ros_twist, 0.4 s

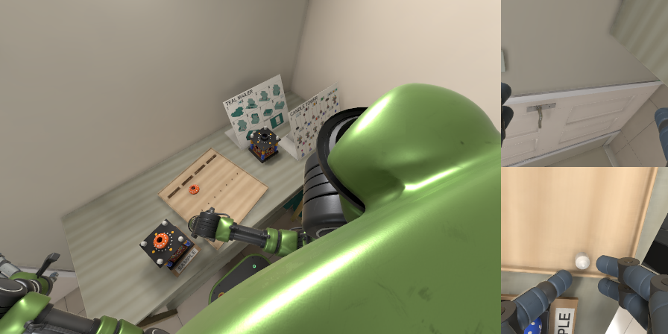R 348 -21 61, -8 -4 -100, -90 -42 9, 22, tips 0 -20 145, 12 19 147, -12 19 146. L 524 427 301, 80 37 -47, -43 -20 -88, 126, tips 0 75 145, 12 -74 147, -12 -74 147. Base. Head -40 57. Camera 86 -44 901, 42 -34 -84, -64 -77 0

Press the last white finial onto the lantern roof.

right_twist: {linear: {x: 0.003, y: 0.002, z: -0.067}, angular: {x: 0.02, y: -0.01, z: 0.02}}
right_gripper: {position: 0.022}
right_thumb: {thumb_x: 0.000, thumb_y: 0.000, thumb_z: 0.000}
right_index: {index_x: 0.000, index_y: 0.000, index_z: 0.000}
right_middle: {middle_x: 0.000, middle_y: 0.000, middle_z: 0.000}
left_twist: {linear: {x: 0.000, y: 0.000, z: 0.000}, angular: {x: 0.00, y: 0.00, z: 0.00}}
left_gripper: {position: 0.126}
left_thumb: {thumb_x: 0.000, thumb_y: 0.000, thumb_z: 0.000}
left_index: {index_x: 0.000, index_y: 0.000, index_z: 0.000}
left_middle: {middle_x: 0.000, middle_y: 0.000, middle_z: 0.000}
cmd_vel: {linear: {x: 0.000, y: 0.000}, angular: {z: 0.000}}
head: {pan: 0.00, tilt: 0.00}
